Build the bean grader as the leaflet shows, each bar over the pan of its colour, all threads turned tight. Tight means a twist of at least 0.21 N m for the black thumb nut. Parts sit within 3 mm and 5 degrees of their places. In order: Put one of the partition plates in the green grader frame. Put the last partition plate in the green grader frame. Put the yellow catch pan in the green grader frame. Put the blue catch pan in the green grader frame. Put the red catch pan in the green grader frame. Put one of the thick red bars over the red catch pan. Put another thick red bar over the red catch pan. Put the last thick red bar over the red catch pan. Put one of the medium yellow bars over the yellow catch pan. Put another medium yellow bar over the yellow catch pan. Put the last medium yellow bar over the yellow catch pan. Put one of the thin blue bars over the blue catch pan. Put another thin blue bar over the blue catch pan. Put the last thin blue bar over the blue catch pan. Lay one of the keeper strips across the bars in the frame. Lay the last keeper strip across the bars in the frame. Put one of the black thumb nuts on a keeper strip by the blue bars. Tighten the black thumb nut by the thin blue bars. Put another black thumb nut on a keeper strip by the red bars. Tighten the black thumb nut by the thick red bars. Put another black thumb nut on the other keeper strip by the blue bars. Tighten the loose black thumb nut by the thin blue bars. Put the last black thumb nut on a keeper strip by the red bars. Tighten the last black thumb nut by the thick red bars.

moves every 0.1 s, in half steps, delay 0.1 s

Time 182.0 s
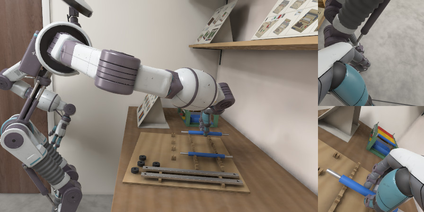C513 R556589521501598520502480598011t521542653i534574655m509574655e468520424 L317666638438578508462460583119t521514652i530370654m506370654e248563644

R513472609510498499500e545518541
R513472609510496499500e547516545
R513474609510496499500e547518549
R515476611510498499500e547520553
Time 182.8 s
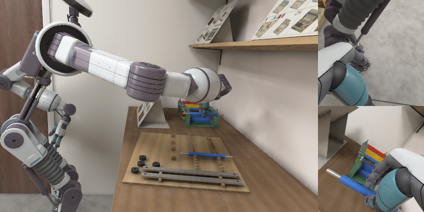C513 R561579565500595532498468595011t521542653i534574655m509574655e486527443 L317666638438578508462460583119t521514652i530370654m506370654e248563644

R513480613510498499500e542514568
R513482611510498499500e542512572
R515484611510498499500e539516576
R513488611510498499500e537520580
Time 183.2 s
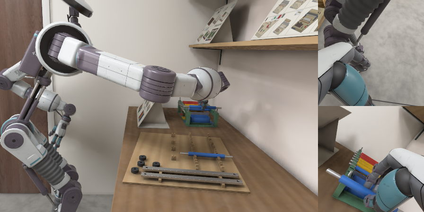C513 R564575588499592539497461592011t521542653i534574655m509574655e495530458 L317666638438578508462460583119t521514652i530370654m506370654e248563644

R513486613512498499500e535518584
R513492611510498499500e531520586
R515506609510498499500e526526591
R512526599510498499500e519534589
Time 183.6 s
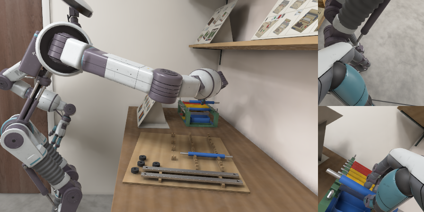C513 R567573612497589545495455589011t521542653i534574655m509574655e503534476 L317666638438578508462460583119t521514652i530370654m506370654e248563644

R508550570510498499500e506542566
R504562538508498498500
R503546512
hold
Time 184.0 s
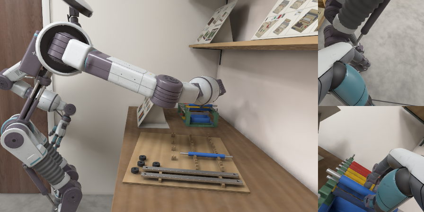C513 R569583625496587550493450586011t521542653i534574655m509574655e505542491 L317666638438578508462461583119t521514652i530370654m506370654e248563644

hold
hold
R498514498
R498524498
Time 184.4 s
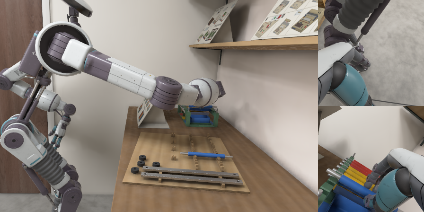C513 R569585625497586550493450586011t521542653i534574655m509574655e504544491 L317666638438578508462461583119t521514652i530370654m506370654e248563644

R500528498
R500520500
R500518500
R500512500
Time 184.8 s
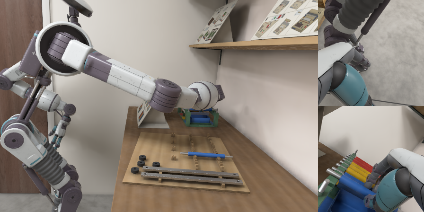C513 R569590625497586550493450586011t521542653i534574655m509574655e503547492 L317666638438578508462461583119t521514652i530370654m506370654e248563644

R500506498
hold
hold
hold
Rt501514496i498493498m500492497
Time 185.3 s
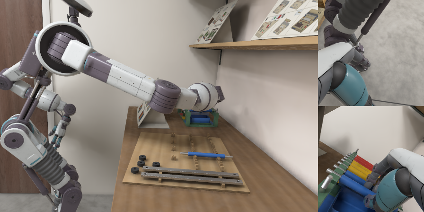C513 R568591625497586550493450586011t521542653i534574655m509574655e503548492 L317666638438578508462461583119t521514652i530370654m506370654e248563644

Rt500505499i499497499m500497499
Rt500499500i500501500m500501500
hold
Ri500501500m500501500
Rt500500499i500501500m500501500
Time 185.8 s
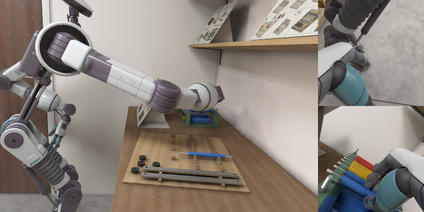C513 R569590625497586550493450586015t521540653i534575655m509576655e503548492 L317666638438578508462461583119t521514652i530370654m506370654e248563644

Rt500498500i500503500m500503500
Rt500496500i500504500m500504500
hold
hold
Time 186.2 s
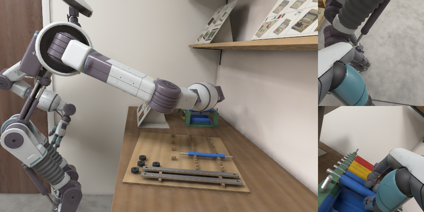C513 R569590625497586550493450586021t521538653i534579655m509579655e503548492 L317666638438578508462461583119t521514652i530370654m506370654e248563644

hold
hold
R501474490t501501500i500499500m500499500e505482488
R501450476e504468470
R496448442496502500500
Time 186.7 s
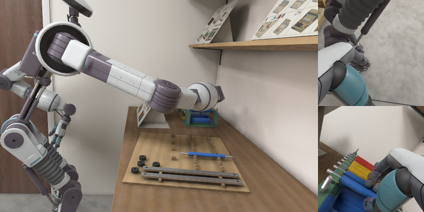C513 R568589624497586550493450586023t521536653i534580655m509580655e504547491 L317666638438578508462461583119t521514652i530370654m506370654e248563644

R489472413492502500500
R487490393490504501500e478474409
R487502389492502500500e472476408
R487508387492502500500e469478412
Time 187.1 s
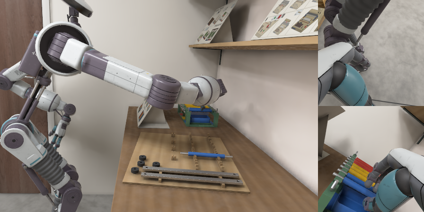C513 R567582608498589546495454589021t522537653i534579655m509579655e501540476 L317666638438578508462461583119t521514652i530370654m506370654e248563644

R485510387490502501500e465478416
R485508387490502501500e463476420
R485510387490502501500e461478424
R487510387490502501500e457480426
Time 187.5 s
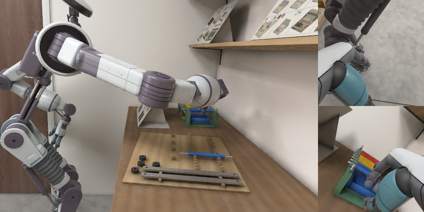C513 R564583584500591541496459591021t522537653i534579655m509579655e494535457 L317666638438578508461461583119t521514652i530370654m506370654e248563644

R487508387490502501500e458476430
R487510387490502503500e456474435
R487510387490502503500e456472439
R487508387490502501500
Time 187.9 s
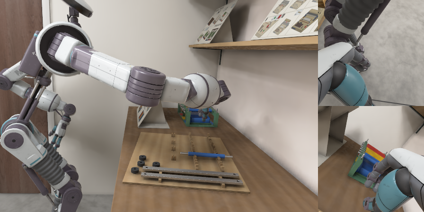C513 R561586560501594534498466594021t522537653i534579655m509579655e484530442 L317666638438578508461461583119t521514652i530370654m506370654e248563644

R485510387488502501500
R487508387488504501500
R487510389490504501500
R487510387490502501500
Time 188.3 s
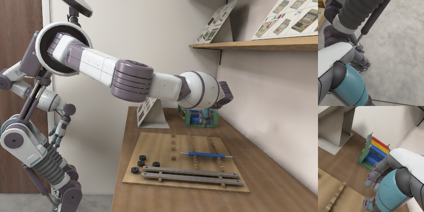C513 R558587536502596527501473596021t522537653i534579655m509579655e474524430 L317666638438578508461461583119t521514652i530370654m506370654e248563644

R487508387490502503500
R487508387490502503500
R487510389490502501500
R487510389490504501500
